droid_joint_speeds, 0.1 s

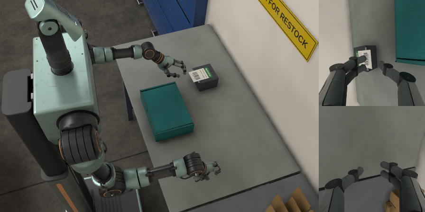R joints 4 -1 92 6 -70 -13, 538 -200 105, 42 12 -90, 88 18 44, 38, tips 0 -28 146, 12 27 147, -12 27 146. L joints -4 29 89 46 -41 -15, 556 370 136, 70 -18 -69, -70 5 -71, 25, tips 0 22 145, 12 -21 146, -12 -21 147. Torso joints 884. Base. Camera 194 -727 1475, 13 56 -82, 98 -22 0

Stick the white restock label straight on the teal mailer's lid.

[0.00, 0.00, 0.00, 0.00, 0.00, 0.00, 0.69, 0.000, 0.000, 0.000, 0.000, 0.000, 0.000, 0.000, 0.000, 0.000, 0.15, -0.06, -0.74, 1.61, 0.60, -1.61, 0.80, 0.000, 0.000, 0.000, 0.000, 0.000, 0.000, 0.000, 0.000, 0.000, 0.000, 0.000, 0.000, 0.00]
